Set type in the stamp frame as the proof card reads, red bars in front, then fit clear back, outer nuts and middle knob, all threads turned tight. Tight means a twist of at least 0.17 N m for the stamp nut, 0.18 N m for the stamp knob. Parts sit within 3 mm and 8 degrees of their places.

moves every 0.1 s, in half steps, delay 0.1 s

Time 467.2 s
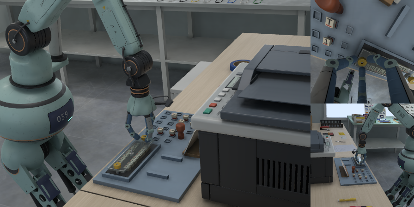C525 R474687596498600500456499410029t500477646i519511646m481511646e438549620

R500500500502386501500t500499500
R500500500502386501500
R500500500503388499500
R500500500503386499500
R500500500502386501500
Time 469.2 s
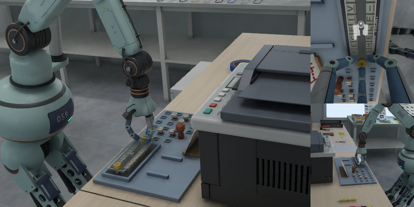C525 R474687596499600500441499581031t500476646i520511646m480511647e438549620

hold
hold
Rt500503500i497499500m503498500
R500500500500502500500t500504500i496498500m505498500
R500500500500506500500t500504500i496498500m505498500
R500500500500516500500t500504500i496498500m504498500
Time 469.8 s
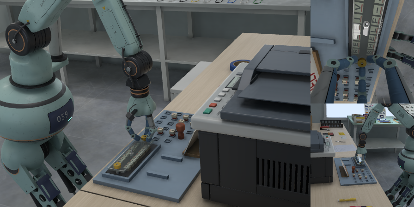C525 R474687596499600500437499578024t500480646i517510646m483510647e438549620

R500500500500528500500t500501500i498499500m502498499
R500500500500558500500t500508497i490494495m511493494
R500500500500592500500t500511495i486492492m515491491
R501500498497608501500t500512494i486492491m515490490
R499500497497612501500t500512494i485492491m516489490
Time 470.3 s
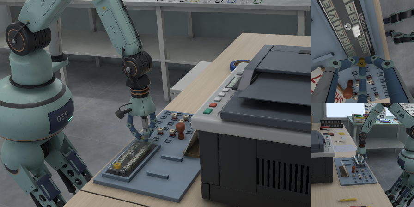C525 R474688596499600500487499599017t500483646i514508645m487509646e438549619

R498500499500614500500t500514493i483490490m517487489
R498498499500612500500t500516491i480488487m520485486
R499498497499612502500t500517491i479488486m521484485
R499498497499612502500
R498498499497612501500t500517491m521483485
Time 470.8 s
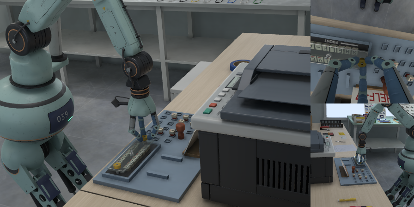C525 R474688596498600501581501559016t500484645i513508645m488510645e438550619

R498498499497614501500
R498498499498614499500
R498498499500614500500
R498498499499614502500m519483485
R498498499499614502500
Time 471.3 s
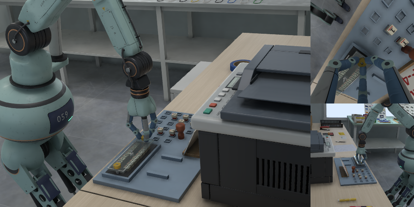C525 R474688596499600501591501458015t500484645i513508645m488509645e438550619

R497498501497614501500
R497498501497614501500
R499498502499612502500
R499498502500612500500
R499498502497612501500
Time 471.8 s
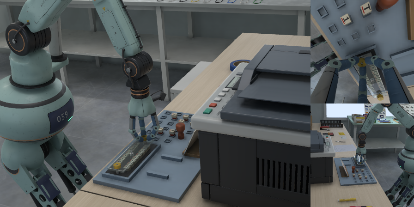C525 R474688596499600501507501400015t500483645i513508645m488509645e438550619

R500498500497614501500t500517491i480488487m519483486
R500498500499614502500
R500498500499612502500
R500498500497612501500
R500498500497612501500i482488488
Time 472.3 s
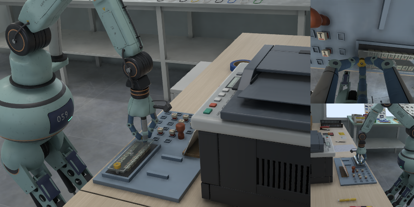C525 R474688596498600501416499446015t500483646i513508645m487508646e438550619

R500498500497612501500
R500498500497610501500
R500498500498576499500
R500498500500530500500
Rt500513494i487491492m514486490
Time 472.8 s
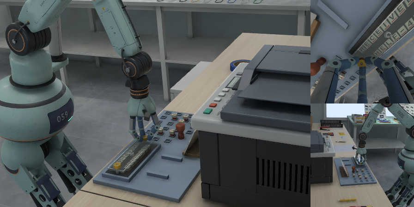C525 R474688596499600501404499529016t500483646i513508645m487508646e438550619

Rt500511494i489492493m512487491
R500498500500500500500
Rt500513494i488492493
Rt500508497i492495496m508492495
R501498498500496500500t500502499i499499499m502499499
R501496498500488500500t500498500i501501500m499501500
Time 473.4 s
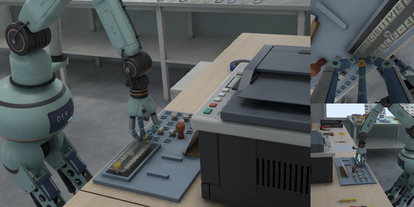C525 R474688596499600501404499529017t500482646i513508645m486508646e438550619

R500496500500478500500t500496500i503502500m497502500
R500498500500460500500i503501500
R500500500500428500500t500499500
R500500500500402500500t500499500i503501500m497501500
R500500500502394501500i503502500m497501500
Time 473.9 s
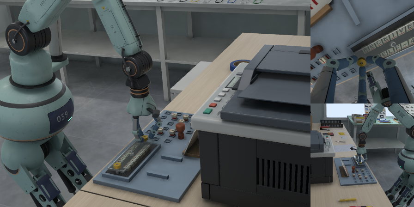C525 R474687596499600500401499485024t500479646i517510646m483510646e438549619

R500500500503394499500t500498500i503502500
R500500500503394499500i502501501
R500500500500392500500t500499501m499501500
R500500500500392500500
R500500500503392499500
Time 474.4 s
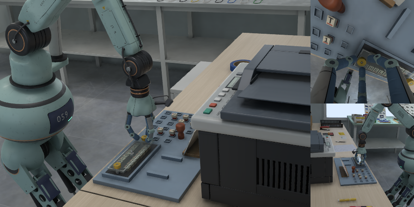C525 R474687596499600500460499408031t500477647i520511646m480511646e438549620

R500500500503392499500
R500500500502392501500
R500500500502392501500
R500500500502392501500
R500500500503392499500
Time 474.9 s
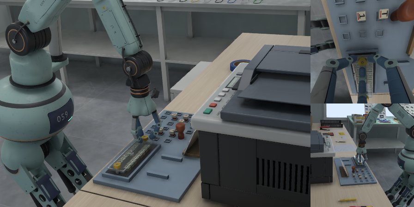C525 R474687596499600500557501418031t500477647i520511646m480512646e438549620

R500500500503394499500
R500500500500392500500
R500500500500392500500
R500500500502392501500
R500500500502392501500
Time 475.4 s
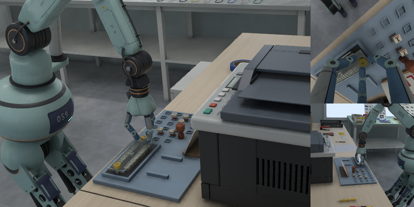C525 R474687596499600500600501505031t500477647i520511646m480512646e438549620

R500500500502392501500
R500500500503394499500
R500500500503392499500
R500500500500392500500
R500500500500392500500
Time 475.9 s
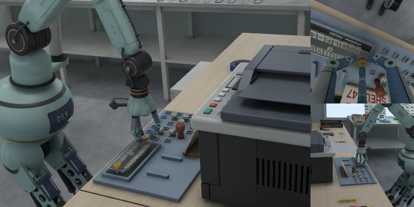C525 R474687596499600500548500588031t500477647i520511646m480512646e438549619

R500502500502394501500
R500502500502394501500
R500502500502408501500
R500500500500450500500
hold
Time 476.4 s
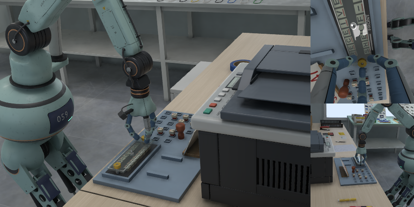C525 R474688596498600500461499592031t500477647i520511646m480512646e438549619

hold
hold
Rt500506500i496498500m504498500
R500502500500504500500
R500502500500510500500t500506500i496498500m504498500
R500502500500520500500t500504500i496498500m504497500
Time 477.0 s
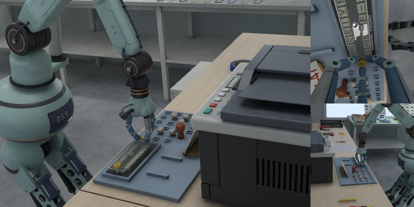C525 R474688596499600500461500592023t500482647i517510647m483510647e438549620

R500500500500542500500t500505498i495497498m505497498
R499500502500574500500t500510494i488493493m513492493
R499502502500598500500t500515492i483491490m518489489
R500500500500608500500t500515492i483491489m517488489
R500498500500608500500t500517491i480489487m519487487
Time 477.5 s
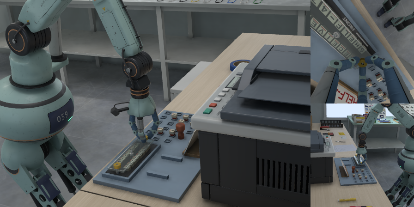C525 R474688596499600501523500597017t500485646i514508646m486509646e438550619

R499498502500608500500t500518490i478489486m520487486
R500498500500610500500m521487486
R500498500499608502500i478488486
R500498500499608502500
R500498500499610502500
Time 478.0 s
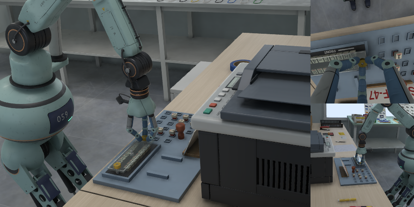C525 R474688596499600501595500531016t500485646i514508645m486508645e438550619

R500498500499610502500
R500498500499610502500
R500498500499610502500
R500498500497608501500
R500498500497600501500
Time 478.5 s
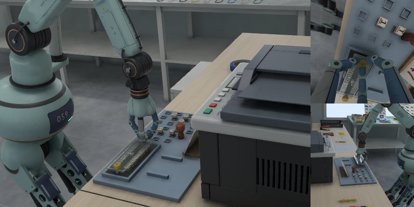C525 R474688596499600502576502434016t500485646i515507645m486509645e438550619

R500498500500580500500
R498498499500562500500t500514492i481492489m515489490
R498498499500554500500t500513494i483495491m512488492
R500498500500552500500t500513493i481496490m512486491
R500500500499552502500i481498491m511484491
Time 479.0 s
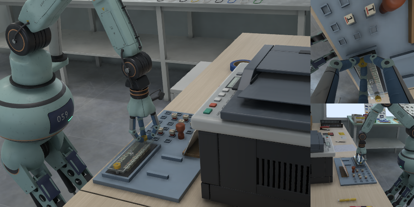C525 R474688596500600502518502402016t500485646i516504645m488512645e438550619

R500500500499552502500t500515493i479498490m512483490
R498498499500552500500t500517491i476497487m515481487
R498498499500552500500t501519489i474496485m517479485
R498498499499552502500t501518490i474497486
R498498499499548502500t501518490m515478486
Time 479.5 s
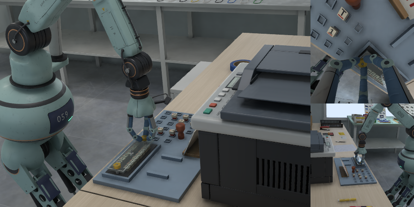C525 R474688596499600502470501405015t500486645i515503644m489512645e438550619

R498498499500536500500t501518490i474499487
R497498501500524500500t501517490i474501487m514476486
R497498501500518500500
R500500500500492500500t501517490i474502487m513475485
hold
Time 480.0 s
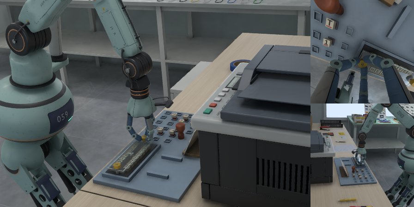C525 R474688596500600502447501415015t500486645i515502644m488512645e438550619

Rt501517490i474503487m513474485
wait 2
Rt501509496i486500494m509486493
R497496501t500500501i500499500m501500500
Rt500498500i502501500m499501500
R498496499t500498499i501502500m497501500
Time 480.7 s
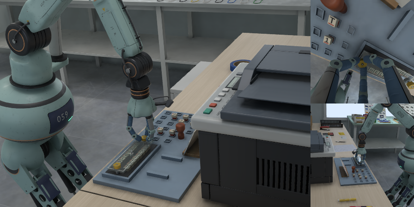C525 R474688596499600502453501412017t500485646i515503645m487512645e438550619

R500494500
R500492500
R500490500i499501499m501500500
R500488500
R500490500t500498500i501502500m500499500
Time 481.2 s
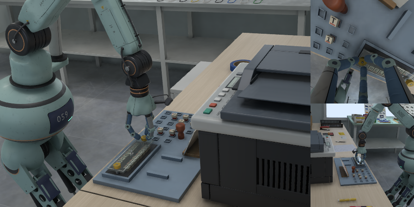C525 R474686596499600502452501412021t500483645i517505645m485513645e437549620

Rt500497501i502504502m498498501
Ri502504502m497498501
Rt500498501i501503501m497499501
Rt500493501i506505501m493502501
R504490500500496500500t500491500i507505500m492503500
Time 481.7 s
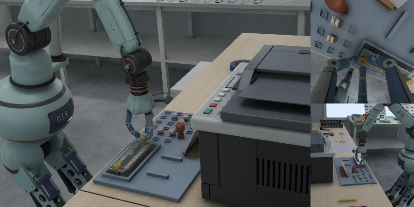C525 R474685596499600502452501412025t500480646i518509646m483511646e437548620

R510480503500488500500t500493500
R524480511500466500500i503503500
R537488516500442500500
R545494518501422498500
R547496518501410498500
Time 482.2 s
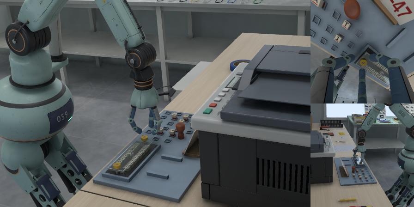C525 R479681598499600501475501403041t500471646i525514646m475514646e437547622

R546496517501406498500
R543496517501408498500
R543496517499408497500
R545498518499406497500
R545498518500408496500
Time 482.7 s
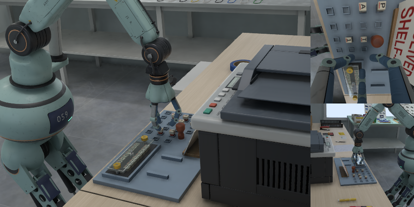C525 R491680603500600501559501419042t500471646i525515646m475514646e442550626

R547498519500410496500
R541500516499426497500
R536502513499444497500
R523506508499468497500
R509508505498488499500
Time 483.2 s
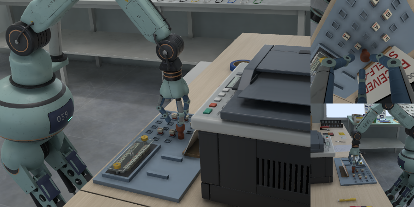C525 R503680608502600501598498480042t500471646i525515646m475514646e446553628

R502506501
hold
R500500500
hold
hold
R502514501502500501500
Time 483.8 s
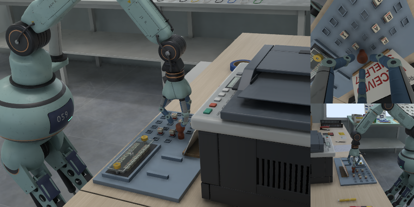C525 R504681609502600500599498485042t500471646i525515646m475514646e447554628

R502526501
R502528501
R500522500
R500512500
hold
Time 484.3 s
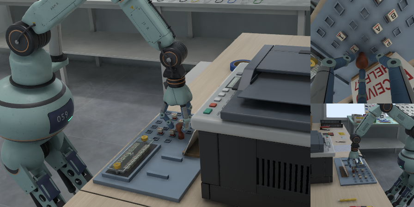C525 R504687609502600501599499485042t500471646i525515646m475514646e450558627

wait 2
Rt500504500i496498500m504498500
hold
Rt500504500i496497500m504498500
Rt500504500i496497500m504498500
Rt500504500i496497500m504498500
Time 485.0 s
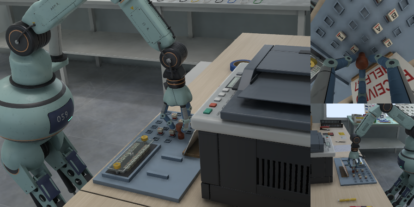C525 R504687609502600501599498485034t500475646i521513646m479512646e450558627

Rt500504500i496498500m504498500
Rt500501500i499500500m501500500
Rt500504498i494497497m506497497
Rt500508496i489494494m511493494
Rt500510495i486492493m514492493
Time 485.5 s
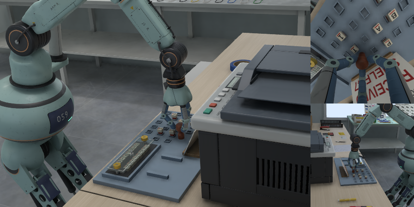C525 R504687609502600501599498485027t500478646i518511646m481511646e450558627

Rt500510496i487493494
Ri488493494
hold
hold
R498486499
R494474494500494500500
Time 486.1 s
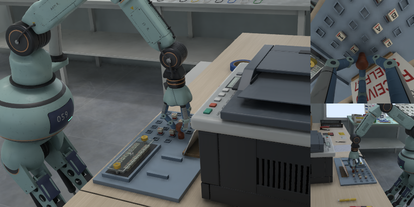C525 R504687609502600501599498485026t500479646i518510646m482511646e450558627

R478468483500474500500
R459472468499450502500
R447478459499428502500
R444484457499414502500
R444486457500408500500
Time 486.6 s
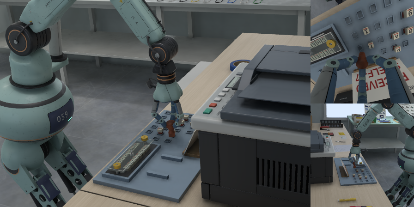C525 R495680601501600501596499528025t500479646i518510646m482511646e444552625

R447490459499406502500
R449490460499406502500
R449490460499406502500
R447490459499406502500
R447490459499406502500
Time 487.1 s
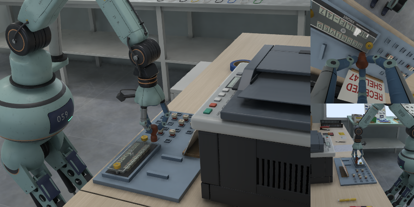C525 R481677590500600501539499592025t500479646i518510646m482511646e436547620

R446490458502406501500
R444492457502412501500
R447494459500426500500
R459496468500446500500
R476502482499468502500i488494494m512491493
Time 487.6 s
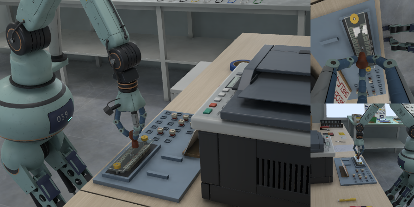C525 R466674579500600501464499593025t500479646i518510646m482511646e428543615

R489508491499488502500
hold
R500502500
hold
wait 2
R502502501497500501500
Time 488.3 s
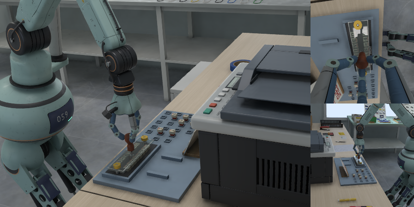C525 R464675577499600501455499589025t500479646i517510645m482510646e427544614

R503504504493500501500
R502506505492500502500
R503508504
R500510500498500499500
R500512500
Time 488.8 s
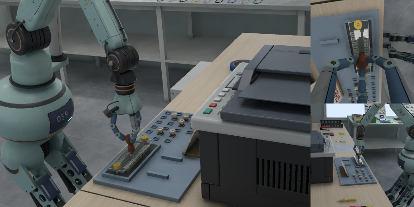C525 R464677577498600496455502589025t500479646i517510645m482510646e428544615

R500510500
Ri488495495m512493494
R502500501
hold
hold
R501500503
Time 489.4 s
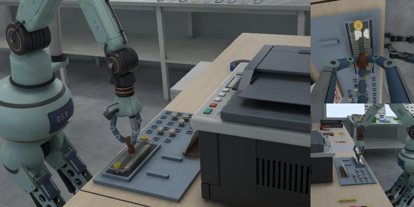C525 R464678577499600496455503589025t500478646i518509646m483510645e429544614

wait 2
R501500503500510500500t500515493i481492491m516490492
R500500500501532498500t500517492i479491489m518489490
R498500499501560498500
R498500499501588498500
R500500500502606497500
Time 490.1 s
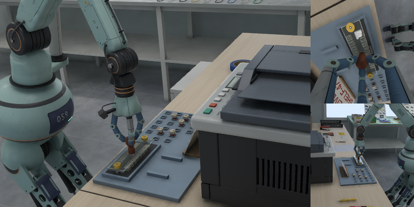C525 R464678577498600497486503599025t500479646i517509646m483510645e429544614

R500500500502610497500t500515492i481492490m518489490
R499500497501610498500
R499500497503610499500
R500500500501610498500
R500500500500610500500t500515493i480490489m519487489
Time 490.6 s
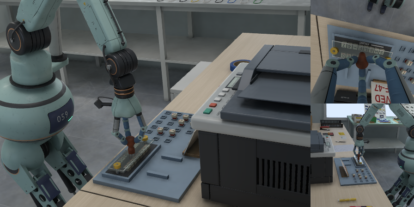C525 R464678577499600501578500562025t500480645i517510646m482510646e428545613

R498500499500610500500t500516492i479490488m520487488
R498500499499610502500
R498500499499610502500
R500500500499610502500
R500500500499610502500
